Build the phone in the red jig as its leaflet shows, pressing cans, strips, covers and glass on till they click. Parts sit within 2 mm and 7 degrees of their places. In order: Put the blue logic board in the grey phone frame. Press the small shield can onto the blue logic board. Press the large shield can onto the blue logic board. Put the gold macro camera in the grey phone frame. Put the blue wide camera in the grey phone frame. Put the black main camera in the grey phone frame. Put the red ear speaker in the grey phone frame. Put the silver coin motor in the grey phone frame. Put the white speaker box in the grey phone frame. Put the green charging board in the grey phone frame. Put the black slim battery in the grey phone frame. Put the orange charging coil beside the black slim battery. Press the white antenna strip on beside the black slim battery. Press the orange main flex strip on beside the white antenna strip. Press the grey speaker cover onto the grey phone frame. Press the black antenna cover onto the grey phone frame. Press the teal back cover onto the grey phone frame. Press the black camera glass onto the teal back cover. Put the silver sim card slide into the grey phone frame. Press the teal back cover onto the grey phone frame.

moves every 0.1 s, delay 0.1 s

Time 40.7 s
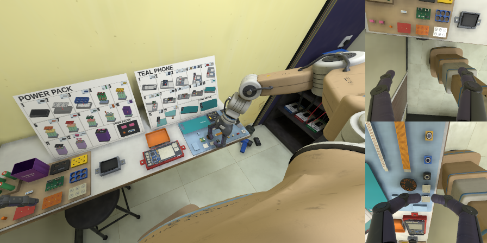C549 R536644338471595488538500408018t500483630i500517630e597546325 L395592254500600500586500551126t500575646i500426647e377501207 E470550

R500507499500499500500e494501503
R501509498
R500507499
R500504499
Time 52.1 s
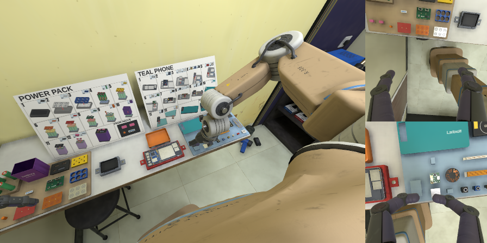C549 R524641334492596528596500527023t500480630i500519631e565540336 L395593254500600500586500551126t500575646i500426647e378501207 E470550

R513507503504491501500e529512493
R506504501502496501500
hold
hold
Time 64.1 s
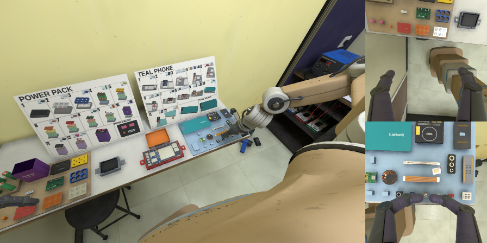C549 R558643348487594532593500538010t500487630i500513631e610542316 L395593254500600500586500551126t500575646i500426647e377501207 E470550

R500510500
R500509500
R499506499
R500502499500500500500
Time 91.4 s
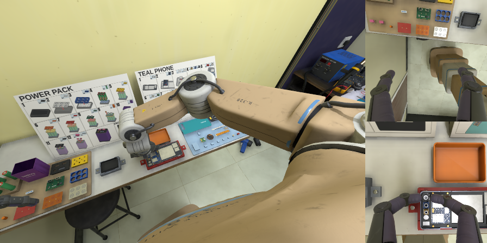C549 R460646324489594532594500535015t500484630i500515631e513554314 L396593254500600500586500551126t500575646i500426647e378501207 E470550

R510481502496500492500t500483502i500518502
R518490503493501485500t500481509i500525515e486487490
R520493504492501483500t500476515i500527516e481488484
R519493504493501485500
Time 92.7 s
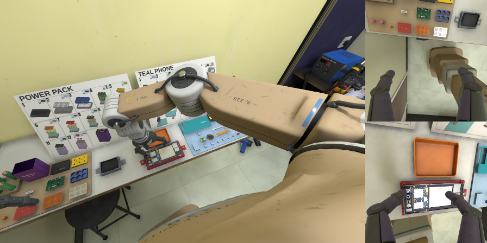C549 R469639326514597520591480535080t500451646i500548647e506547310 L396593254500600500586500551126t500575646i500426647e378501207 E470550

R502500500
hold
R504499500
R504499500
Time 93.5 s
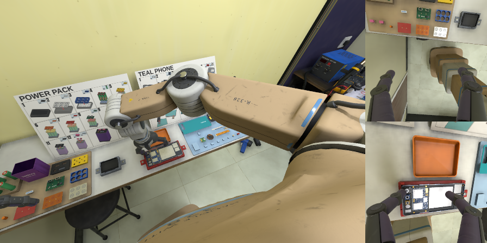C549 R470640326514597520591480535082t500450646i500548647e507548310 L396593254500600500586500551126t500575646i500426647e378501207 E470550

R502494499
hold
R502498499
hold
hold
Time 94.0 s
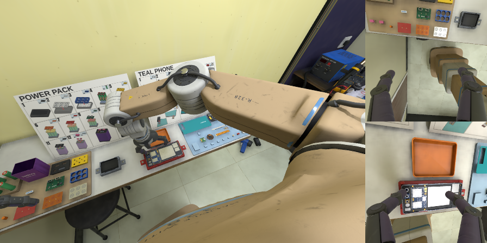C549 R470638326514597520591480535080t500451646i500548647e507546311 L396593254500600500586500551126t500575646i500426647e378501207 E470550

hold
R502493499t500499500
R503487500
R510487502e507486509
R521490505501499501500t500505500i500495499e517483519
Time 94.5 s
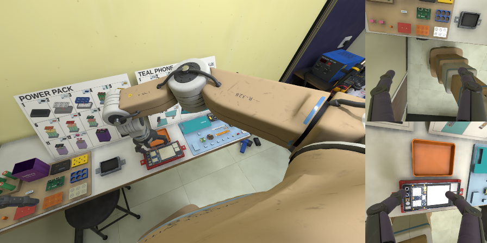C549 R470636326514597520591480535081t500451646i500548647e508545312 L396593254500600500586500551126t500575646i500426647e378501207 E470550

R539493509502499503500e532479531
R555496513501500504500t500507495i500495497e549484538
R563498515501500504500t500508491i500494493e558491536
R564500516502499505500t500505493i500489486e563495530
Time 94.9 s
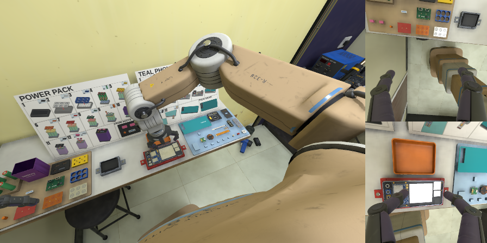C549 R486633330510597523592483536070t500456645i500543645e522537325 L396593254500600500586500551126t500575646i500426647e378501207 E470550

R564501515502499504500t500504494i500494492e566496524
R563501515501499504500t500506493i500492492e567496515
R564503515501499504500t500509492i500496496
R564504515502499504500t500507495i500491497
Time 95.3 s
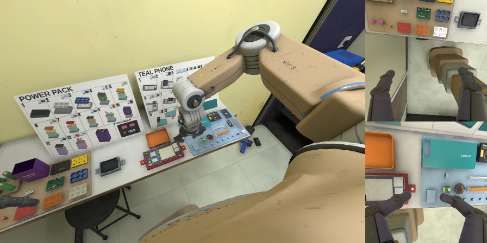C549 R513634338502597526592488537052t500464635i500533634e551535336 L395593254500600500586500551126t500575646i500426647e378501207 E470550

R565505515502499504500t500505498i500490499e586511489
R564506516502499505500t500504500i500489500
R564507515502499505500t500504500i500490500
R563507515502499505500t500505500i500495500
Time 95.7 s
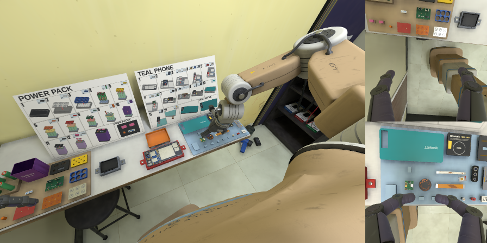C549 R540636345495596528592494538033t500472630i500522631e588537331 L395592254500600500586500551126t500575646i500426647e378501207 E470550

R560509514502499504500t500506500i500496500
R554509513503499504500t500507500i500499500
R538509510t500503498i500491496
R524508506501500502500t500502500i500499500
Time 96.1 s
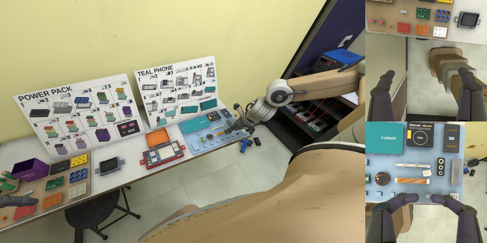C549 R565640352488595531592499539020t500479630i500516631e614539313 L395592254500600500586500551126t500575646i500426647e377501207 E470550

R510504501501500501500t500503500
R503500499t500505498i500495497
Rt500503500i500501500
Ri500502501
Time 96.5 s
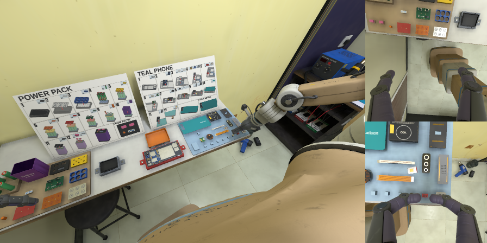C549 R572643354487594532592500539013t500484629i500513630e617540309 L395592254500600500586500551126t500575646i500426647e377501207 E470550

hold
hold
R498498498
R497498498
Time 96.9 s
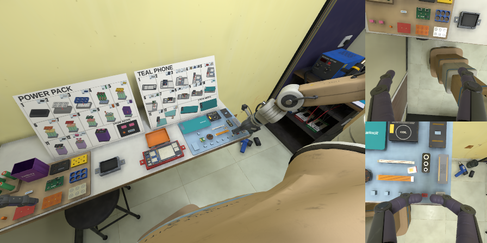C549 R572643354487594532592500539013t500485630i500515631e617540309 L395592254500600500586500551126t500575646i500426647e377501207 E470550

hold
hold
R500504499
R500510499
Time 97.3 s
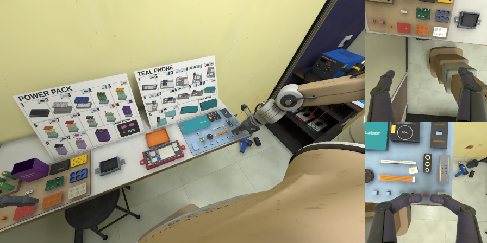C549 R571643354487594532592500539014t500485630i500515631e617540310 L395592254500600500586500551126t500575646i500426647e377501207 E470550

R499509498499500500500
R499506499
R500502499
hold
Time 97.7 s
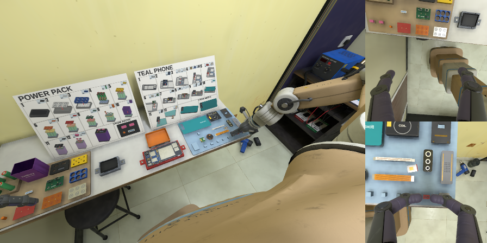C549 R571647353487594531592500539014t500485630i500515631e615541312 L395592254500600500586500551126t500575646i500426647e377501207 E470550

hold
Rt500505500i500495500
hold
Ri500495500
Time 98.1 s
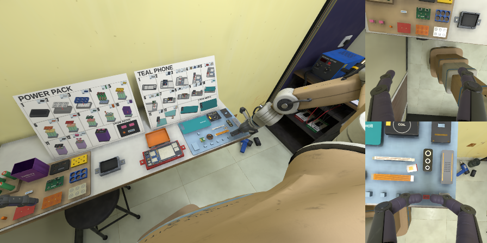C549 R571648354487594531592500539012t500486630i500514631e615541312 L395592254500600500586500551126t500575646i500426647e377501207 E470550

Rt500499500i500499500
Rt500501498i500496497
hold
Rt500502499i500496498
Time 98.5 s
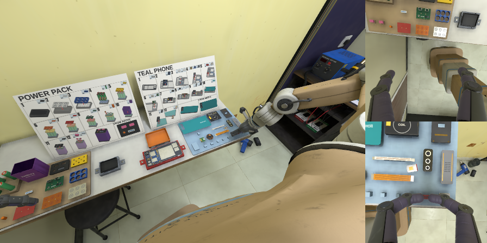C549 R571648354487594531592500539007t500488630i500511631e615541312 L395592254500600500586500551126t500575646i500426647e377501207 E470550

hold
hold
R500494499
R498489498
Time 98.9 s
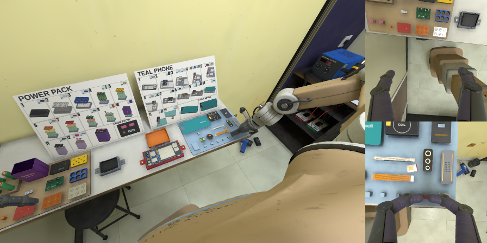C549 R571648354487594531592500539007t500487630i500511631e615541312 L395592254500600500586500551126t500575646i500426647e377501207 E470550

R492487496
R483489492
R466491486
R452492481
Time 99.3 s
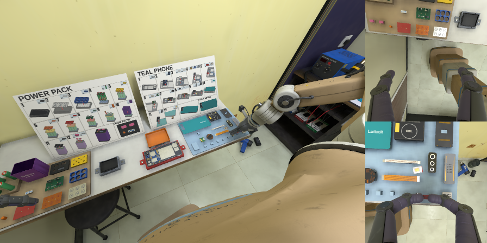C549 R567643352487594531592500539007t500487630i500511631e615540312 L395592254500600500586500551126t500575646i500426647e377501207 E470550

R444493477
R443494476
R442495476
R442495476e429503533
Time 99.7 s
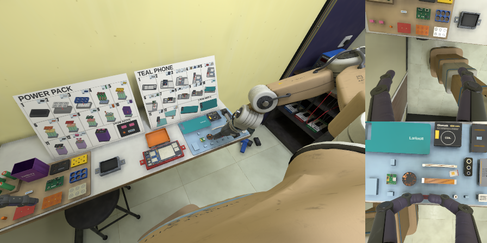C549 R545641343487594531592500539007t500487630i500511631e600542324 L395592254500600500586500551126t500575646i500426647e377501207 E470550

R443496476e423502526
R442497477e420506515
R442498476e420507505
R444499476
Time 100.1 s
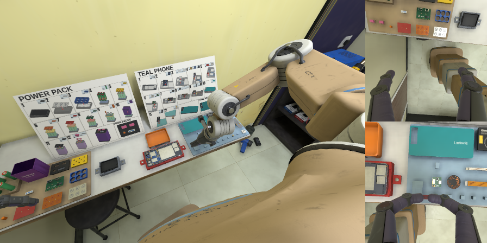C549 R519640333487594531592500539007t500487630i500511631e568545335 L395593254500600500586500551126t500575646i500426647e378501207 E470550

R443500476
R442501476
R442502476501500500500e435500477
R444502476e440497472
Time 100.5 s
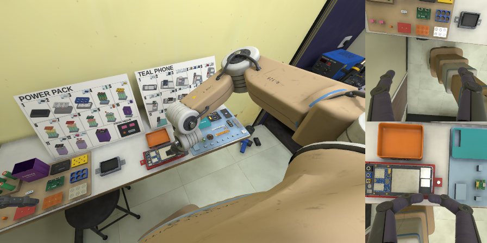C549 R494641323487594531592500539007t500487630i500511631e537548331 L395593254500600500586500551126t500575646i500426647e378501207 E470550

R448502478e453503471
R455504481e463506472
R468505486500500501500
R480505491
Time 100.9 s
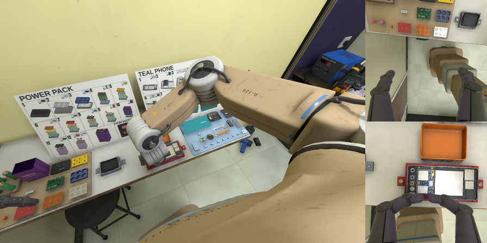C549 R471643313488594532592499538007t500487630i500511631e515548318 L396593254500600500586500551126t500575646i500426647e378501207 E470550

R492503496
R499501499
hold
hold
